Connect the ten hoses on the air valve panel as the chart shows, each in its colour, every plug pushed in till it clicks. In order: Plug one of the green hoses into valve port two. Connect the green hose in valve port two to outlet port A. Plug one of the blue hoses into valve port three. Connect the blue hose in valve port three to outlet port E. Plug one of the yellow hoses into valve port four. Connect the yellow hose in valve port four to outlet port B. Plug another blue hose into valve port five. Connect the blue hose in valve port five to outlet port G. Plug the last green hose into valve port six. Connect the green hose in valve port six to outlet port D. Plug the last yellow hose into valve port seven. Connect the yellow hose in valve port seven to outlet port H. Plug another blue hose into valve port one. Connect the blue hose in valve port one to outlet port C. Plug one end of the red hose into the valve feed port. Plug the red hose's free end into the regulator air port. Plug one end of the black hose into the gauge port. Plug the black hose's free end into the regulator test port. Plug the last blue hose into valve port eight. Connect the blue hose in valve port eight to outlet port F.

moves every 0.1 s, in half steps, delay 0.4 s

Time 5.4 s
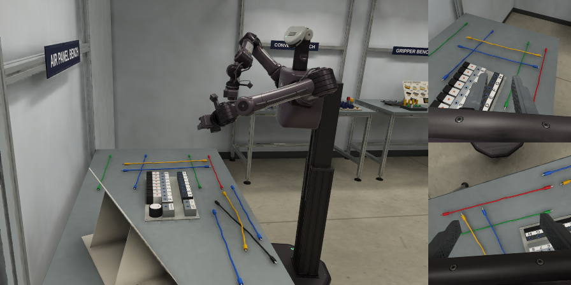C518 R527601704500600500497500400110e552512774 L493599627459547578588500547033e599538572

L506496505
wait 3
B501500502
B504500508
B508499517
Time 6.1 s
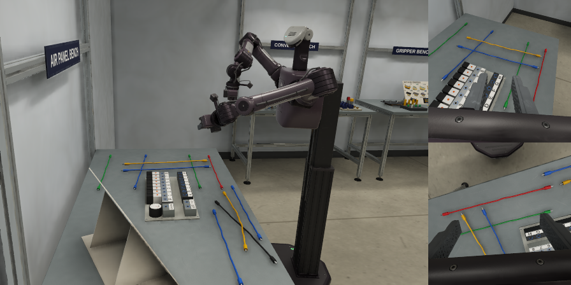C518 R527601704500600500497500400110e552512774 L493599628458547578588499547033e599537572

B513498527
B518498537
B523499546
B526498553
B529498559
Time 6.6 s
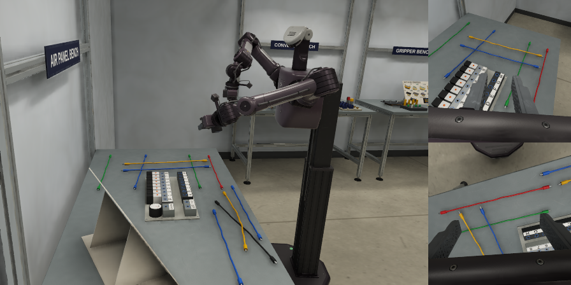C518 R525601701500600500501500400110e545512771 L494599623456547576586500551033e602538572

B532498566
B535498571
B536498574
B538499577
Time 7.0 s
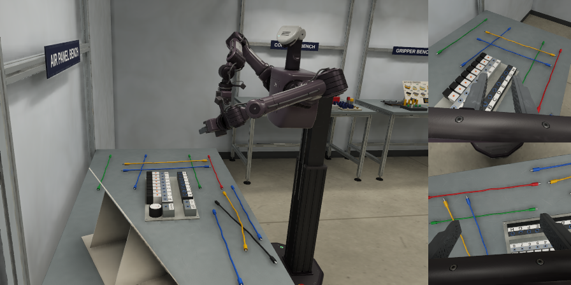C518 R515601687500600500516500401110e523512758 L495599606445547569578499563033e611538571

B538499579
B538498579
L505498503 B538498577
B537498575
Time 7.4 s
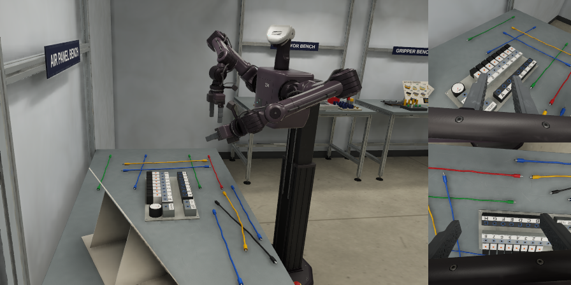C518 R504601665500600500537500407110e496512735 L503599581431547555562499579033e624538573

B535498572
B532498567
B530498561
B527498554
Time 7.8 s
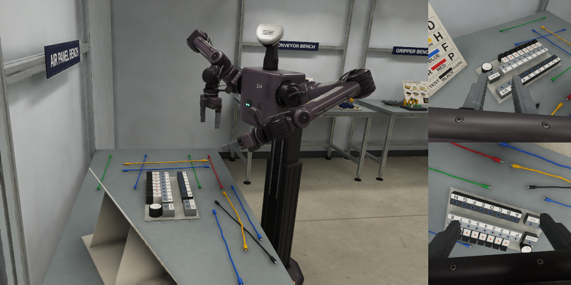C518 R499601638500600500558500419110e475512704 L519599556420547537541499591033e638537578

B523498547
B518499539
B514499530
B510499521
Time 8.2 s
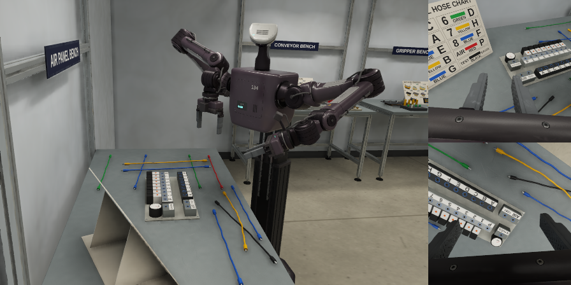C518 R500601615500600500574500432110e463512677 L535599539414547520522499598033e647537584

B505499511
hold
hold
hold
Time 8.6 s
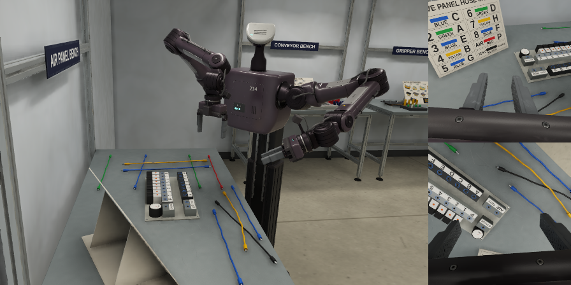C518 R502601603500600500581500441110e459512662 L546599531412547510511499599033e652537588

hold
hold
hold
R499498504 L499496504
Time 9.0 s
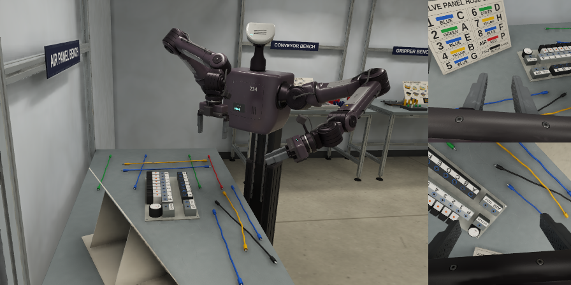C518 R502601602500600500581500442110e459512662 L547599531412547509510500600033e652537588

R499496504e511500507 Le501512502
Re519502515 Le500520506
Re522506518 Le500524506
Re522506516 Le500524506
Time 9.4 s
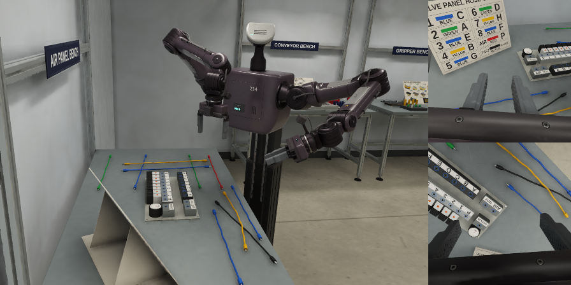C518 R502601602500600500581500442110e459512662 L547599531412547509510499600033e652537588

R499500504e519506515 Le501522504
Re516504510 Le501518502
R499500503 L499498504
hold
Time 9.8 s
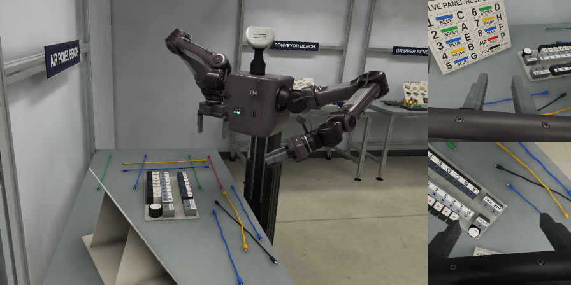C518 R503600602500600500581500442110e463513666 L547599531412547509510499600033e652542590

hold
hold
hold
R497500505
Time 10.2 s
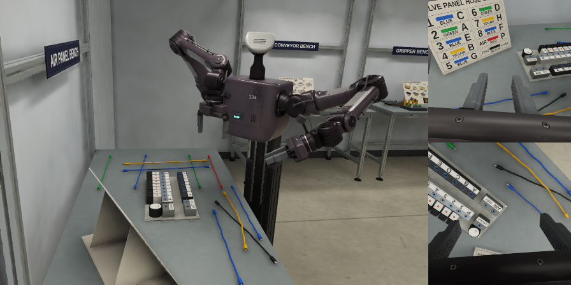C518 R502601602500600500581500442110e464513668 L547599531412547509510499600033e652544591

R481510512500502500500e497500509
R459524521500506500500e488500523
R439536527497520499500e468512531
R424546532495536497500e448526535
R414552533494546495500
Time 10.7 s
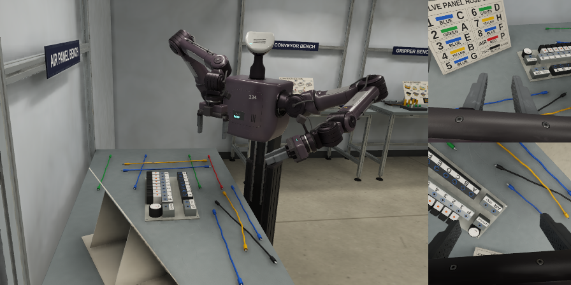C518 R500603603500600500581500441110e464513669 L547599531412547509510499600033e652544591

R408556533492554494500
R405556532491558492500
R407554531491558492500
R407552531489558493500e444568564
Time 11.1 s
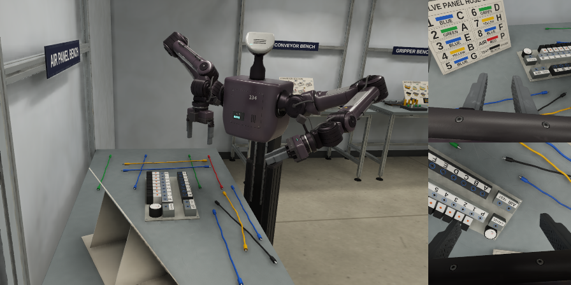C518 R485612609502600497564497423110e453519678 L547599531412547509510500600033e652544591

R403550531489560491500e441592573
R401548531488560489500e449606579
R399548532488558487460e468596579
R399544532487558485460e485586578
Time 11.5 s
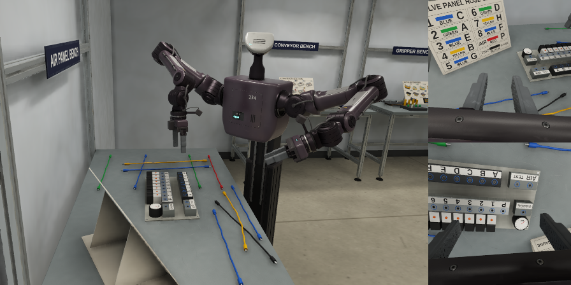C518 R464624615505599489524488404110e439532692 L547599531412547509510499600033e652544591

R401542533487556485460e497574572
R404542534486554483500e506566567
R402542535484554482460e513558561
R402540535483554480460
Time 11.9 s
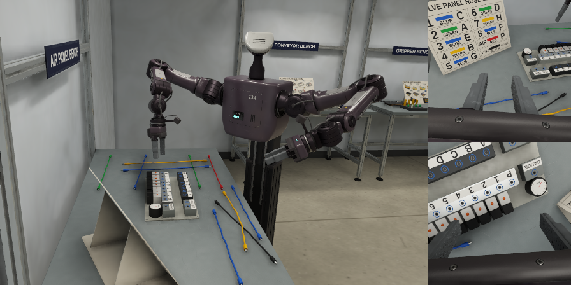C518 R441635621508597476477479405110e432554711 L547599531412547509510500600033e652544591

R403538537483552478460
R404538541480550477466
R404538543480548475500
R407538544479544473500
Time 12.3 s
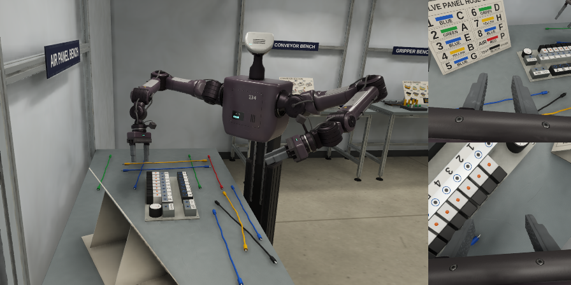C518 R419644629509592462437476426056e434567726 L547599531412547509510500600033e652544591

R407538546478542471500
R409538550478540471500
R413540550479536473500
R424542545481528479500
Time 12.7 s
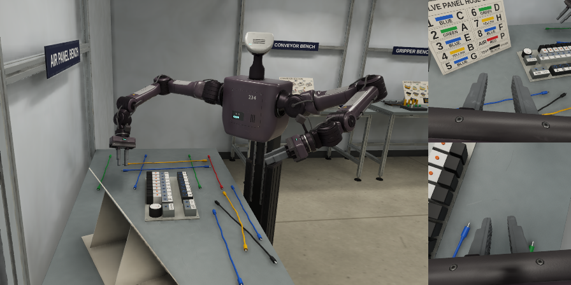C518 R397653638510583445411483458022e437572732 L547599531412547509510500600033e652544591

R441540538483516486500
R463536522490506495500
R482530508
R496516499
